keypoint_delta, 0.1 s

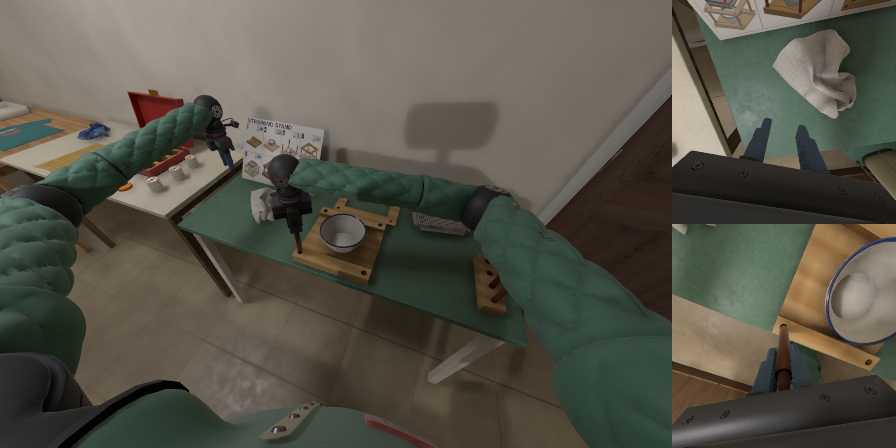R -127 522 492, 0 100 0, 97 0 26, 17. L -433 479 807, 0 100 0, 72 0 -69, 35. Base. Camera 681, 0 71 70, 100 0 0

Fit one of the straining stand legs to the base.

R500510500517500505484500496 B500500500
